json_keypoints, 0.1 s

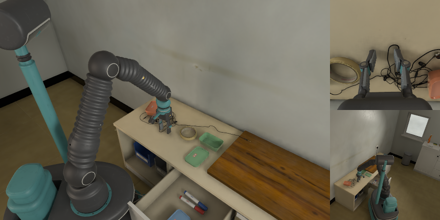R 397 355 420, 0 0 -100, -76 64 0, 40. Camera 399 -596 1282, 0 79 -61, 100 -4 -4
{"arm": {"points": [397.6, 354.6, 540.1, 420.5, 335.3, 420.1, 374.4, 374.2, 420.1]}}

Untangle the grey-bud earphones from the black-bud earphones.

{"arm": {"points": [400.6, 359.3, 558.7, 423.1, 339.7, 438.6, 377.0, 378.6, 438.8]}}
